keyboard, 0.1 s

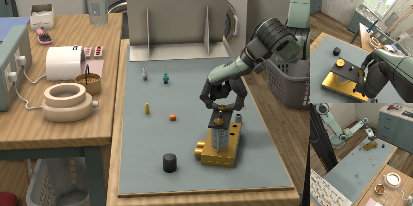R 168 668 1305, -1 100 0, -93 -1 38, 9, tips 22 36 129, 26 72 131, 8 54 76, -13 52 68. Base. Camera 808, -1 44 90, 100 3 0

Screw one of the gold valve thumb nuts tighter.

> x9 thumb -2 -6 3 index -1 6 4
